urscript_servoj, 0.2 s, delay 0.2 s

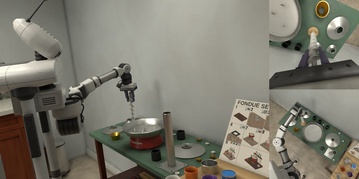R joints -87 101 81 64 88 96 151, 622 538 243, 9 11 -99, -79 61 -1, 30. Torso joints 564. Base. Camera 344 -1229 652, 17 97 -19, 97 -19 -11
servoj([-1.5264, 1.7647, 1.4091, 1.1139, 1.5312, 1.6741, 2.6270])
rq_move(184)
set_torso([0.564])
set_base([0.000, 0.000, 0.0000])

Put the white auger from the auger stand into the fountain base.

servoj([-1.4905, 1.8391, 1.3772, 1.0342, 1.4950, 1.7421, 2.6557])
rq_move(216)
